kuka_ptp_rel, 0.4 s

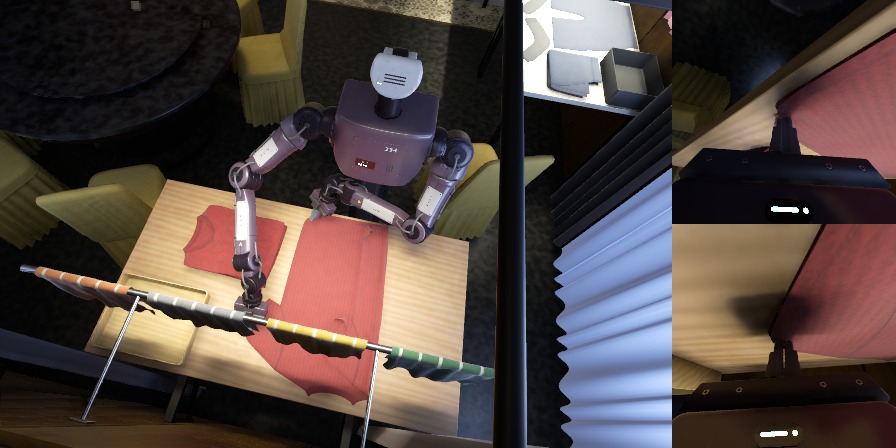R joints 35 44 -55 68 -23 -27 74, 645 -322 818, 62 0 -79, 0 100 0, 2. L joints 32 -4 -116 94 -3 -74 80, 148 -209 818, 36 -35 -87, 70 71 0, 0. Torso joints 820. Base. Camera 881 -11 2265, -45 -6 -89, -22 98 4

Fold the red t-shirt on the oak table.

R: PTP_REL {A1 -0.03, A2 0.04, A3 0.00, A4 0.08, A5 0.03, A6 -0.03, A7 0.02}
R: GRIP(5.7)
L: PTP_REL {A1 0.19, A2 0.56, A3 0.87, A4 1.91, A5 -0.47, A6 -1.41, A7 -0.56}
L: GRIP(36.0)
